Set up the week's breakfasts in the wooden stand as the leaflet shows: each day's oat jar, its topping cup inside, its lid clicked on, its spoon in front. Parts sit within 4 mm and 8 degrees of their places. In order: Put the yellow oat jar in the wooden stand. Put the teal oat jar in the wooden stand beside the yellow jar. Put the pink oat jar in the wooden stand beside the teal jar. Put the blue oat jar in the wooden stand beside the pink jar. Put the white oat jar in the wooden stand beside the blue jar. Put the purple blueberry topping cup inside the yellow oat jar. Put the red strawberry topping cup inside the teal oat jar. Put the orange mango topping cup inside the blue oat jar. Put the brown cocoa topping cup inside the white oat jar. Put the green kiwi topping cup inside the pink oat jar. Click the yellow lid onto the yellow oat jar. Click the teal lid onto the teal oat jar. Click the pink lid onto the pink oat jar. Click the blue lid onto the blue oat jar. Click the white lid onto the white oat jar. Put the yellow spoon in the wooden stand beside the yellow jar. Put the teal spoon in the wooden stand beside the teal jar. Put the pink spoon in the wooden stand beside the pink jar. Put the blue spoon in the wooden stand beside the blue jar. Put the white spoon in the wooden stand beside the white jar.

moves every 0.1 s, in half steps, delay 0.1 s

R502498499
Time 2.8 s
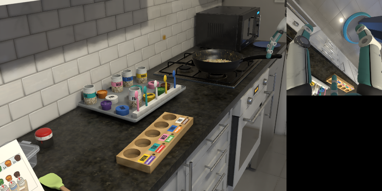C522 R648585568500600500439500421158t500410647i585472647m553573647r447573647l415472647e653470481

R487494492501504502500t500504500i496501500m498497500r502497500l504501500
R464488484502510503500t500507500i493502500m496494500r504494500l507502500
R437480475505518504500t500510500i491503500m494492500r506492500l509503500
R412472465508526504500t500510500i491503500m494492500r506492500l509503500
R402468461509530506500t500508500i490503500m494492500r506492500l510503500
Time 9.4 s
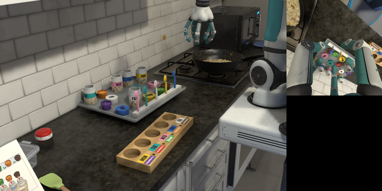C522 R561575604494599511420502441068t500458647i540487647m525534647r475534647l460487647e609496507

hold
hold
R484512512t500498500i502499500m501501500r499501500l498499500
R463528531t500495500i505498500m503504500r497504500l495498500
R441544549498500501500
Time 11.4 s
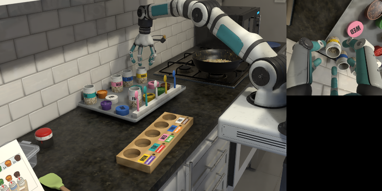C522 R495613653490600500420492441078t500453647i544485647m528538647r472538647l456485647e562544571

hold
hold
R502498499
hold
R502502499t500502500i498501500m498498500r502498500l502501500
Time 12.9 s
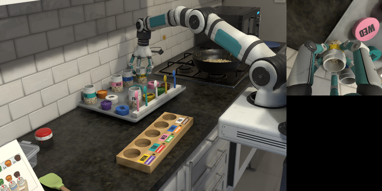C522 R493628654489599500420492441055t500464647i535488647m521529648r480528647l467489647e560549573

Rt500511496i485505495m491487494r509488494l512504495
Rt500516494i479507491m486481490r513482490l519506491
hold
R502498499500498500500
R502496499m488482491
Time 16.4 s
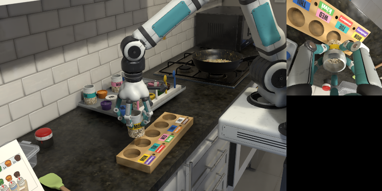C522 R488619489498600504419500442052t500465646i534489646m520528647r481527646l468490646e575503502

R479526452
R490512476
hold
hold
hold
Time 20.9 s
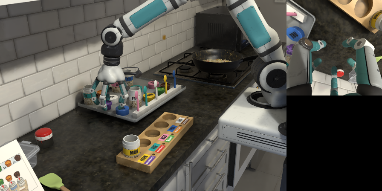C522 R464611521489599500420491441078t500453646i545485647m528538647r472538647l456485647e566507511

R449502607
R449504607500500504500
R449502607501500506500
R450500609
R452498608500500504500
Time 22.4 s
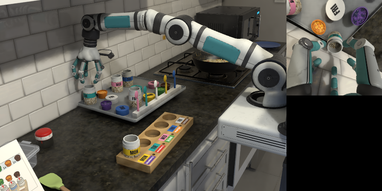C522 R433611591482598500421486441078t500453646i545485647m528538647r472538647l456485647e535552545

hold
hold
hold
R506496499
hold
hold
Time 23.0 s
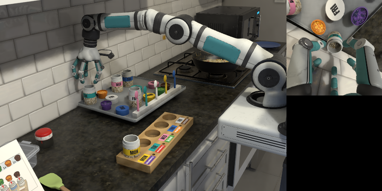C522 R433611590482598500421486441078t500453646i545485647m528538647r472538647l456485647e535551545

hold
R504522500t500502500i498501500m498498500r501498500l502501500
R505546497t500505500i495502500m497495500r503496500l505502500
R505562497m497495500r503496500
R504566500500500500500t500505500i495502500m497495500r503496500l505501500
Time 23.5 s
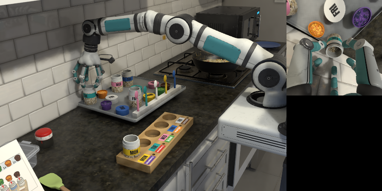C522 R433618590482598500421486441072t500457646i542486647m526535647r474536647l458487647e535551545

R504554502t500505500i495502500m496495500r503496500l505501500
R503534501t500505500i495502500m496495500r503496500l505501500
R504514500t500505500i495501500m496495500r503496500l505502500
Rt500505500i495501500m496495500r503496500l505502500
Rt500499500i495501500m499499500r503496500l505502500
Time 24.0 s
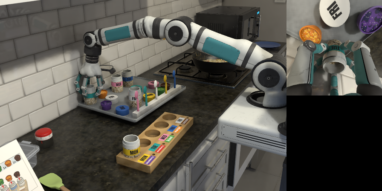C522 R433629590483598500421486441057t500463647i536489647m521529647r478530647l465489647e535553545

R503498501500498500500i499500500r503496500l501500500
Rt500505498i494502498m496493497r503496498l505502498
Rt500511497i486504495m491487494r508490495l513504495
Rt500516495i479507491m487482491r512484492l519507492
Ri479507490m486481490r512484491l520507491
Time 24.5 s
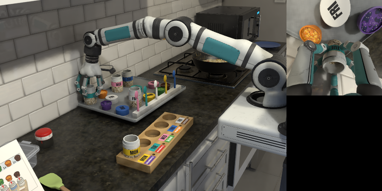C522 R433629590483599500421486440053t500464646i534489647m520528647r480527646l468489646e534553545

R503494501i479507491
R503490498
R511478484500498500500
R519462467t500515494
R531448440500496500500
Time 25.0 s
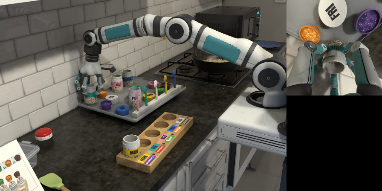C522 R434627588483599499422486439052t500465646i534489647m520527647r480527646l468489646e535551544

R543446419500494500500
R550448403499492498500
R557456398498490497500
R560468396498488497500
R565478396500486496500
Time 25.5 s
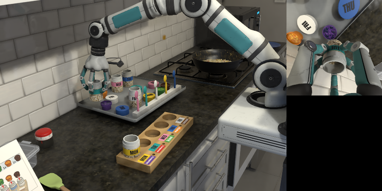C522 R446614563484599498426487434052t500465646i534489647m520527647r480527646l468489646e547526532

R568490398500484496500
R571500399500484496500
R574508399499482494500
R575514401499482494500
R574520404498484497500
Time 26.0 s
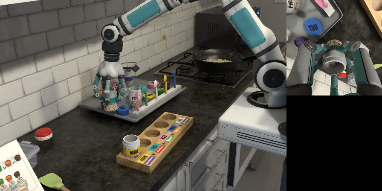C522 R467615532489599496438490422052t500465646i534489647m520527647r480527646l468489646e565508517

R574522404498486497500
R573524402500488496500
R570526402500488496500
R568526405498490497500
R563524413499492498500
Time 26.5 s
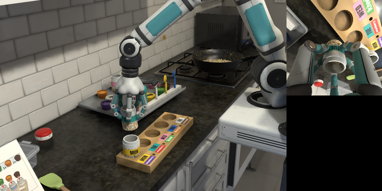C522 R485622507492600495447491416052t500465646i534489647m520527647r480527646l468489646e574503510

R551518430
R536512452499498498500
R518504477
R506500494
hold
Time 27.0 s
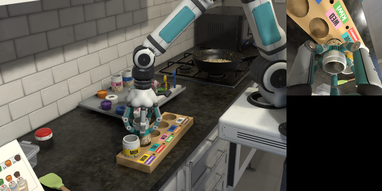C522 R494626493493600495449492414052t500465646i534489647m520527647r480527646l468489646e579501505

hold
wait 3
R501496502
Ri480507492m486483491r511485493l519507492
hold
hold
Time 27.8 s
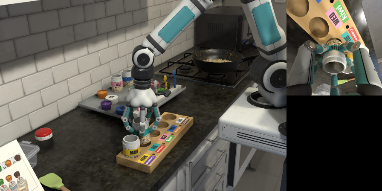C522 R494626494493600494449491414052t500465646i534489647m519527647r480527646l468489646e579501505

R503500501
R503504501502500499500
R504508500
R504508500
R503506501
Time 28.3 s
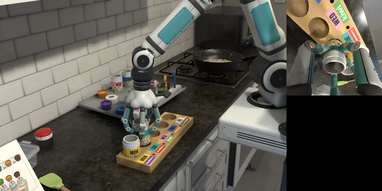C522 R494628493494600495449493414052t500465646i534490647m519528647r480527646l468489646e578502505

R503504501499500503500
R503506501500500504500
R506506501500500507500
R508506502498500508500
R510506501498500508500
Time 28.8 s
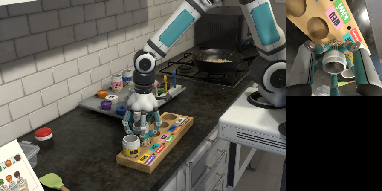C522 R494630493491599495449491414052t500465646i534490647m519528647r480527646l468489646e578502505

R508508502500500507500
R506508501
R503508501
R503510501
R503508501
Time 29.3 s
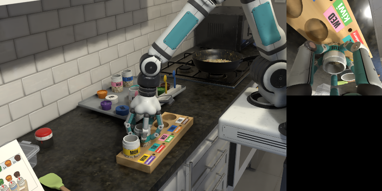C522 R495633494486599494450488414052t500465646i534490647m519528647r480527646l468489646e578501505

R503504501
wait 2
Rt500510496i487504495m491488494r508490495l512505495
Rt500502499i497501499m498497499r502498499l503501499
Rt500499500i501500500m500501500r500501500l499500500
R503498501
R503496501t500499500m500501500r500501500
R503492501i501500500l499500500
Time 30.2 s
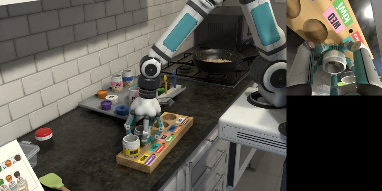C522 R495634494486599494450488414056t500463646i535489647m520529647r479528646l466489647e577502505

R503476501t500497500i503499500m502503500r498503500l497499500
R501456502t500493500i507497500m506507500r495507500l492497500
R497446511t500491500i509496500m507509500r493509500l490497500
R489444524500502500500m505506500r495507500
R474452549500504500500i503499500l496499500
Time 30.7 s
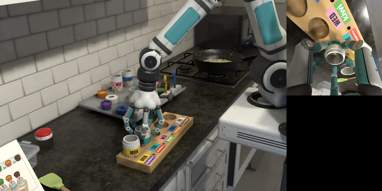C522 R494625495486599495450488415074t500455647i543486647m526537647r474536647l458486647e584500506

R464458574500504500500r499501500
R457462593500506500500
R453462602502506499500
R455464606502506499500
R459468608502506499500
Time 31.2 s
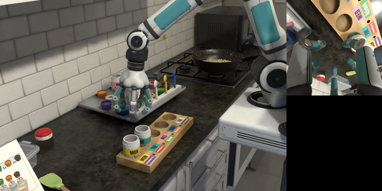C522 R484615515486599495446488417078t500453647i545486647m527538647r472538647l456486647e581501510

R461472612503508501500
R464476612503510501500
R469482612502510499500
R472488614502510499500
R477496618503512501500
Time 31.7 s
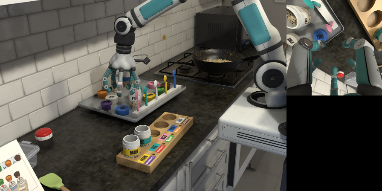C522 R473608546487599497440489421078t500453647i544486647m527538647r472538647l456486647e571505520

R480502619503514501500
R485508618502516499500
R486512617502516499500
R487514619504516500500
R487512619504518500500
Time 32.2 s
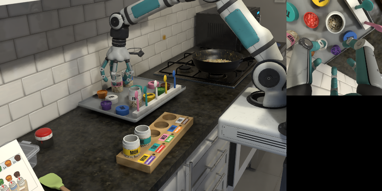C522 R467609578488599499429491430078t500453647i544486647m527538647r472538647l456486647e560515534

R487510619502518499500
R487506619502516499500
R489504613502514499500
R490502605503514501500
R495500583503512501500
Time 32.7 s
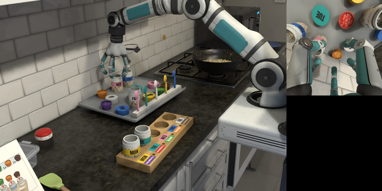C522 R463612611490600502419493441078t500453647i544486647m527538647r472538647l456486647e551533550

R498498558503508501500
R499496529
hold
R502498499500500500500
hold
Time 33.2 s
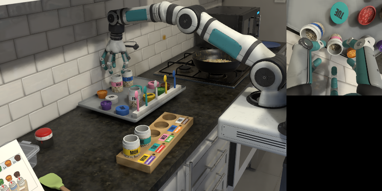C522 R462612625490599504416494446078t500453647i544486647m527538647r472538647l456486647e547545558

hold
R503518498t500502500i497501499m499497499r501499500l502501500
R502540496t500505500i494502499m497495499r503496500l505502500
R502558499
R502562499t500505500i496501500m497496500r503496500l505501500
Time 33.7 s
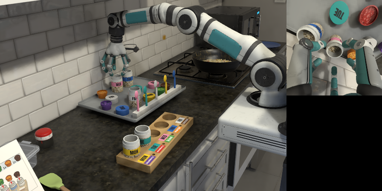C522 R462617625491600504416494446074t500455647i542487646m526536647r473537647l457486647e547546558

R504548500t500505500i496501500m497496500r503496500l505501500
R503530498t500505500i496501500r503496500l505501500
Rt500505500i496501500m497496500r503496500l505502500
R502502499t500505500i496501500m497496500r503496500l505502500
R503498501501498502500t500499500i496501500r503496500l505502500
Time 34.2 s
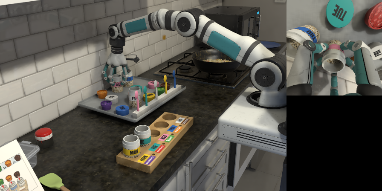C522 R462629624491600504416494446060t500463647i536488646m522530646r477531647l465488647e546548559

R503498501t500499500i496501500m499499500r503496500l502501500
Rt500501500i499500500r501499500
Rt500508498i492503497m495493497r505493497l509503496
Rt500513496i485505494m490487494r509487493l516505493
R502498499500498500500t500515494i480506491m488483491r512483490l521507490
R502496499r512484492l520506492
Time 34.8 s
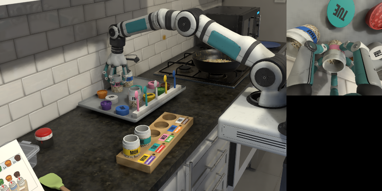C522 R462629625490599504416494446053t500465646i533489646m520528646r480527646l468490646e546548559

R502492496i481506492m488484492
R507480481
R509468459
R512460429500498500500
R513456404499496498500
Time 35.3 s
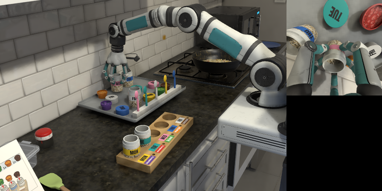C522 R462625620490599504417494445052t500466646i533489646m520527646r480527646l468490646e548542556

R515456389499494498500
R517460383499494498500
R516464382499492498500
R513468381499490498500
R512472379498488497500
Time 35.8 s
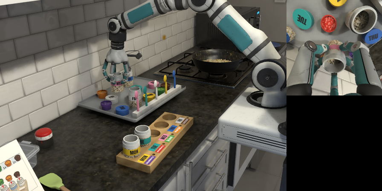C522 R466615590491600503420495440052t500466646i533489646m520527646r480527646l468490646e556521539

R512476379498486497500
R514482380498484497500
R519488380498482497500
R529498380497480495500
R540506383497480495500
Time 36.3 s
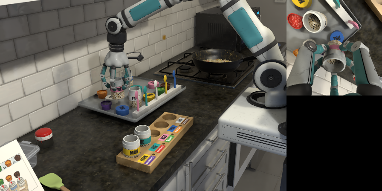C522 R469610556493600502429496430052t500466646i533489646m520527646r480527646l468490646e563510524

R552516392498482497500
R564522399498484497500
R574528407498484497500
R581534414498486497500
R584538424498488497500
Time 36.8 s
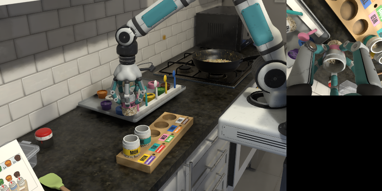C522 R484616527496600500442498419052t500466646i533489646m520527646r480527646l468490646e574503513

R581538433499490498500
R564530451499492498500l519507491
R544520468499494498500
R524510485
hold
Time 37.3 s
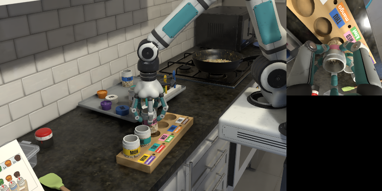C522 R502625510498600500449499414052t500466646i533489646m520527646r481527646l468490646e584500509

hold
hold
R503500501499500498500
R503504501
R503506501501500497500
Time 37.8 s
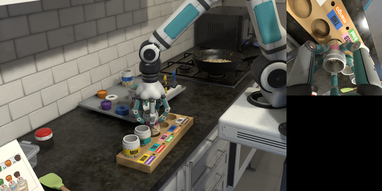C522 R503626510499600499449499414052t500466646i533489646m520527646r481527646l468490646e584500509

R503506501502500499500
R503506501499500503500
R503506501500500504500
R506506501501500506500
R507506500501500509500
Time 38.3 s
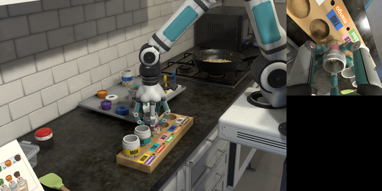C522 R503629510498600499449499414052t500466646i533489646m520527646r481527646l468490646e582500509

R509506499499500510500
R509506499500500507500
R506508501500500504500
R504510502499500503500
R503510501
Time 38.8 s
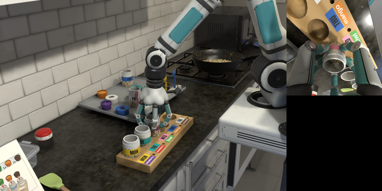C522 R504631510492600500449496414052t500466646i533489646m520527646r481527646l468490646e584499508

R503508501
R503506501
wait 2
Rt500510496i487505495m491489495r507489495l513504495
Rt500503499i496502499m497497499r502497499l504501499
Rt500499500i501500500m500501500r500501500l499500500
hold
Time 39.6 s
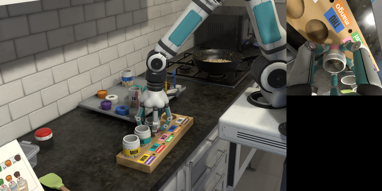C522 R504634510491600499449495414054t500465646i534489646m521529646r480528646l467490646e583500509

Rt500499500m501500500r500501500
R503492501i501500500m501500500l499500500
R503476501t500497500i503499500m502502500r498502500l497499500
R502458503t500493500i507497500m504506500r495506500l492497500
R504448514500502500500t500490500i509497500m506508500r493509500l490496500
R505446530m504507500r495507500l492497500
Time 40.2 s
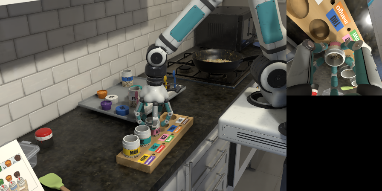C522 R504627510491600500449495414065t500459647i539487646m524533646r477532646l462488647e586499509

R505452561500504500500r497504500
R503456588498508501500
R499454604498510501500
R496454611499512503500
R491456614499514503500
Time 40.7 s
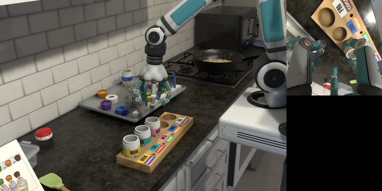C522 R504614531490599499444493418078t500453647i545486646m527538646r473538646l456486647e594497511

R486460613499518503500
R480470614499518503500
R473482616499518503500
R470494618499516503500
R469502616499514503500
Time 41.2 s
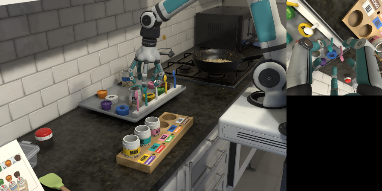C522 R498606563487599498431490428078t500453647i545486646m527538646r473538646l456485647e588499519

R469508616500512504500
R471510615500510504500
R471512615499508503500
R471512615501508502500
R471510615502508503500
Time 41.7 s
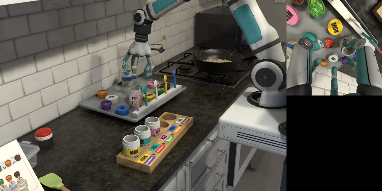C522 R488610598485599498425487436078t500453647i545486646m527538646r473538646l456485647e571511539

R469508616502506503500
R469506616501506502500
R467506613
R468504600501504502500
R473502588502504503500
